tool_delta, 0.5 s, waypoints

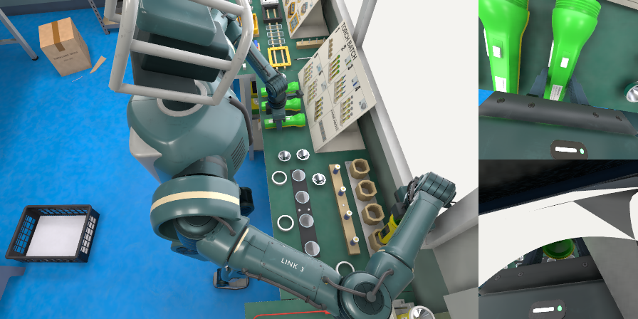R 379 823 278, 3 100 0, 6 0 -100, 53. L 93 987 758, 8 100 1, 3 1 -100, 39. Base. Camera 1007, -6 86 51, 100 7 0

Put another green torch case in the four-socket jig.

R498501528500498500513 L501501501500500500492 B500500500
